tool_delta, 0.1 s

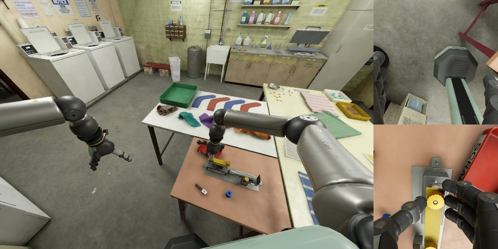R 150 675 425, 0 100 0, 18 0 98, 22, tips 0 -21 145, 23 17 147, 0 19 147, -23 19 147. L -351 530 308, 0 100 0, 99 0 16, 126, tips 0 76 145, 23 -74 147, 0 -74 147, -23 -74 147. Base. Camera 1662, 0 69 73, 100 0 0

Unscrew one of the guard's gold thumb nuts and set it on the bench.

R500500501500500498484t500510496i500496498m500495498r500497498 L500500500500500500500 B500500500
